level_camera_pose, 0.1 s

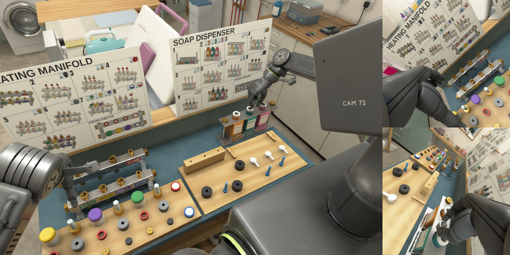R 264 615 773, 2 100 -4, -96 0 -29, 4, tips 13 28 104, 13 51 105, 5 38 54, -9 35 48, -18 35 44. L -260 463 299, 0 100 0, 45 0 -89, 81, tips 13 10 103, 18 -89 104, 3 -90 105, -11 -90 102, -24 -88 86. Base. Camera 794, 1 69 72, 100 -1 0
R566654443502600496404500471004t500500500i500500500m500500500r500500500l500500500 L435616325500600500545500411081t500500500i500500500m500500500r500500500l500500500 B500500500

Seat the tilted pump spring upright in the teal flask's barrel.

R569651431503599488404500471000t501505499i501495499m500499501
